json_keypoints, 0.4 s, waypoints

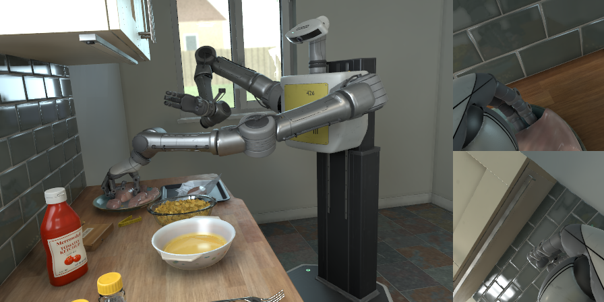R 503 -218 318, 63 77 11, 72 -63 28, 104, tips 9 -10 133, 25 112 135, 7 113 135, -11 113 131. L 758 -228 23, -3 -30 -95, -94 34 -8, 56, tips 12 -12 134, 26 -84 135, 7 -85 135, -11 -43 71. Camera 1036 889 370, -52 -83 -20, -84 54 -6
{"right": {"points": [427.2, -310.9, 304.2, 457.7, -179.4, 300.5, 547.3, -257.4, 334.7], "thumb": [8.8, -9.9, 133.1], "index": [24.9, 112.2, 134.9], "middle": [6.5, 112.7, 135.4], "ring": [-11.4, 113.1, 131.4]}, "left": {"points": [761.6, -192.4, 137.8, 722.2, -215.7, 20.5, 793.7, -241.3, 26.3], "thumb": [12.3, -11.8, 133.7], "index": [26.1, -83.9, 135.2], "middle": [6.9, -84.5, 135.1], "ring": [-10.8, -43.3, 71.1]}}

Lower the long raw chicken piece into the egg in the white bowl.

{"right": {"points": [428.2, -311.4, 303.8, 458.7, -179.9, 300.0, 548.4, -257.9, 334.3]}, "left": {"points": [762.5, -199.2, 133.5, 733.3, -219.7, 15.7, 785.3, -238.9, 19.2], "thumb": [12.9, -20.3, 133.3], "index": [25.3, -76.8, 135.2], "middle": [7.0, -77.1, 134.6], "ring": [-10.8, -43.7, 70.8]}}
